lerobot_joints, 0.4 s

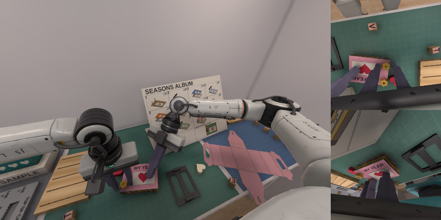R joints 75 51 -82 110 -63 70 113, 348 -76 848, -31 58 -76, -88 -47 0, 0. L joints 95 17 -95 110 -87 86 -93, 360 16 845, 0 1 -100, 10 100 1, 36. Torso joints 278. Base. Head -26 36. Camera 148 -38 1264, 73 -35 -58, -43 -90 0
{"right_j1.pos": 75.0, "right_j2.pos": 50.9, "right_j3.pos": -82.5, "right_j4.pos": 109.8, "right_j5.pos": -63.4, "right_j6.pos": 70.2, "right_j7.pos": 113.2, "right_grip.pos": 0, "left_j1.pos": 94.6, "left_j2.pos": 17.2, "left_j3.pos": -94.6, "left_j4.pos": 109.8, "left_j5.pos": -87.1, "left_j6.pos": 85.9, "left_j7.pos": -93.3, "left_grip.pos": 28, "t1.pos": 278.2, "forward.pos": 0.0, "left.pos": 0.0, "turn_left.pos": 0.0, "pan.pos": -25.7, "tilt.pos": 35.5}

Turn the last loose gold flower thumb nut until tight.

{"right_j1.pos": 74.7, "right_j2.pos": 50.6, "right_j3.pos": -83.1, "right_j4.pos": 109.7, "right_j5.pos": -64.4, "right_j6.pos": 69.9, "right_j7.pos": 113.4, "right_grip.pos": 0, "left_j1.pos": 94.9, "left_j2.pos": 17.2, "left_j3.pos": -94.4, "left_j4.pos": 109.5, "left_j5.pos": -86.8, "left_j6.pos": 86.1, "left_j7.pos": -88.1, "left_grip.pos": 28, "t1.pos": 277.5, "forward.pos": -0.1, "left.pos": 0.1, "turn_left.pos": 0.0, "pan.pos": -25.7, "tilt.pos": 35.5}
